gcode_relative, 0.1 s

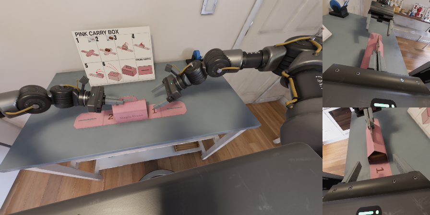R 473 -61 105, 4 82 -57, 100 -4 0, 92. L 481 97 111, -5 -94 -32, -100 5 -1, 2. Camera 122 -17 505, 58 -12 -80, -21 -98 0

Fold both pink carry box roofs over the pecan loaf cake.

T1 G91 G1 X-0.9 Y-22.2 Z-6.5 A-7.7 B0.5 C0.1 S108.1
T2 G91 G1 X0.0 Y0.1 Z-4.6 A0.0 B0.0 C0.0 S1.0
